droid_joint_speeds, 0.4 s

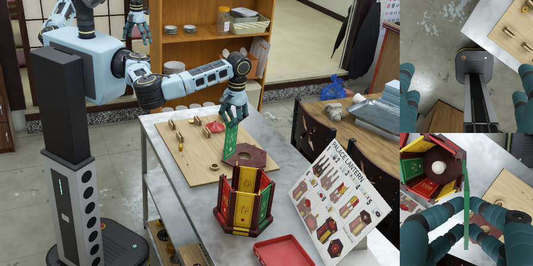R joints 83 135 -71 102 -82 103 60, 134 -627 377, 1 1 -100, 3 100 1, 0, tips 19 -7 130, 19 8 130, -19 7 131, -19 -8 130. L joints 119 31 -95 96 -65 97 -25, 440 92 442, 0 0 -100, 0 -100 0, 112, tips 19 66 131, 19 -66 131, -19 -66 131, -19 66 131. Torso joints 808. Base. Camera -1047 -1258 1126, 72 47 -52, 57 -82 5

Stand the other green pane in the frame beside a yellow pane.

[0.00, 0.03, -0.09, -0.04, -0.02, -0.09, -0.05, 1.00, 0.000, 0.000, 0.000, 0.000, 0.000, 0.000, 0.000, 0.000, 0.000, 0.000, 0.000, 0.000, 0.00, 0.01, 0.00, 0.00, 0.00, 0.00, 0.00, 0.00, 0.000, 0.000, 0.000, 0.000, 0.000, 0.000, 0.000, 0.000, 0.000, 0.000, 0.000, 0.000, 0.000, 0.000, 0.000, 0.000]
